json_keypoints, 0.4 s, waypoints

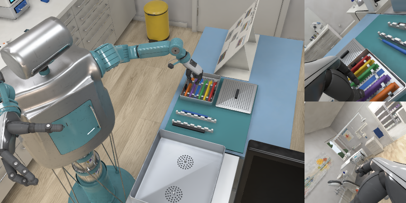R 509 -152 706, 83 55 -10, 54 -84 -11, 96, tips 15 -12 123, 21 106 124, 4 106 125. L 132 645 76, -6 -3 -100, -85 -53 7, 4, tips 15 -33 124, 16 -62 126, 7 -43 74. Base. Camera 947 -158 1233, -55 36 -75, 63 77 -9
{"right": {"points": [409.8, -217.6, 718.1, 478.2, -103.4, 711.8, 540.6, -200.4, 699.4], "thumb": [15.0, -12.0, 123.1], "index": [21.2, 105.6, 124.3], "middle": [4.0, 106.3, 125.3]}, "left": {"points": [139.8, 648.4, 196.2, 121.7, 638.8, 77.3, 142.4, 651.6, 75.7], "thumb": [14.6, -33.1, 124.5], "index": [15.8, -61.6, 125.6], "middle": [6.7, -43.4, 74.1]}, "base": [0.0, 0.0, 0.000]}

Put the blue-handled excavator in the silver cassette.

{"right": {"points": [409.9, -217.5, 718.1, 478.3, -103.3, 711.8, 540.7, -200.3, 699.4]}, "left": {"points": [143.6, 609.1, 211.6, 137.8, 626.8, 92.7, 156.7, 633.1, 94.3], "thumb": [15.8, -38.3, 123.0], "index": [16.3, -56.3, 124.2], "middle": [6.7, -43.2, 73.6]}, "base": [-0.2, 0.1, 0.000]}
